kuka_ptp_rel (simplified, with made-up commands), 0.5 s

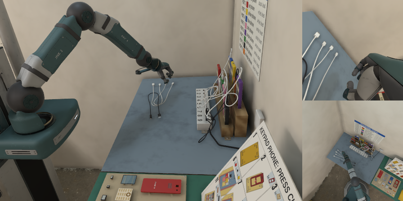R joints -51 45 93 -11 -25, 497 541 90, 39 8 -92, 31 93 21, 9, tips 18 30 107, 18 64 108, 6 43 74. Torso joints 624. Base. Camera 611 -655 606, -17 87 -46, 99 13 -11

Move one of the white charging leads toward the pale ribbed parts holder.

PTP_REL {A1 -4.42, A2 3.96, A3 -3.27, A4 12.95, A5 21.66}
GRIP(8.5)
